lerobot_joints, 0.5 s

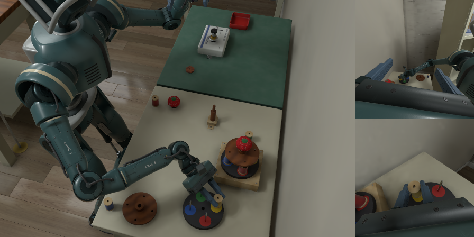R joints 52 39 -66 92 7 -75 -100, 629 -279 912, 75 -35 -57, -43 -90 0, 28. L joints 58 42 -6 107 -57 76 -33, 404 157 1335, 10 -99 -7, -97 -8 -23, 110. Torso joints 415. Base. Camera 649 -834 1947, -18 63 -76, 96 27 0
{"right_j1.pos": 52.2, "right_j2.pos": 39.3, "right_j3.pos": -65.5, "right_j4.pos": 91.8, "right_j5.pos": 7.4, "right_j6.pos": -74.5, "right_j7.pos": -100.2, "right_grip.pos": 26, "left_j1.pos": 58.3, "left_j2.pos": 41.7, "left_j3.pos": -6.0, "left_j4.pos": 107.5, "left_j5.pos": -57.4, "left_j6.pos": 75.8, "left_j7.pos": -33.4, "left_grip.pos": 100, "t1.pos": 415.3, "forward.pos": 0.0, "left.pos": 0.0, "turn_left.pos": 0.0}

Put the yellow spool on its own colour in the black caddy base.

{"right_j1.pos": 50.6, "right_j2.pos": 38.3, "right_j3.pos": -66.4, "right_j4.pos": 89.3, "right_j5.pos": 5.7, "right_j6.pos": -72.4, "right_j7.pos": -98.8, "right_grip.pos": 0, "left_j1.pos": 58.3, "left_j2.pos": 41.7, "left_j3.pos": -6.0, "left_j4.pos": 107.4, "left_j5.pos": -57.5, "left_j6.pos": 75.8, "left_j7.pos": -33.4, "left_grip.pos": 100, "t1.pos": 415.3, "forward.pos": -0.2, "left.pos": 0.0, "turn_left.pos": 0.0}
